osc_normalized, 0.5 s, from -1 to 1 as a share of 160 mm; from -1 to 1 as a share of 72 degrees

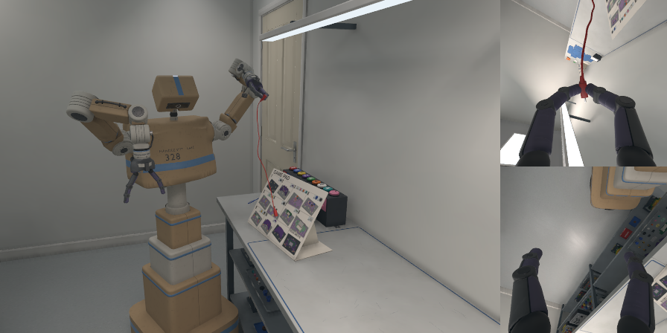R 336 -319 271, 0 0 -100, 0 100 0, 126, tips 0 -74 146, 0 74 147. L 416 224 621, 82 -29 -49, 10 92 -38, 3, tips 0 10 144, 0 -10 145. Base. Camera 1515 -837 699, -72 65 -25, 67 74 0

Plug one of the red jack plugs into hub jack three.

[0.000, 0.005, 0.001, 0.000, 0.000, 0.000, -1.00, 0.000, 0.000, 0.000, 0.000, 0.000, 0.000, 0.001, 0.007, -0.002, 0.000, 0.000, 0.000, 1.00, 0.000, 0.000, 0.000, 0.000, 0.000, 0.000, -0.647, 0.262, 0.061]
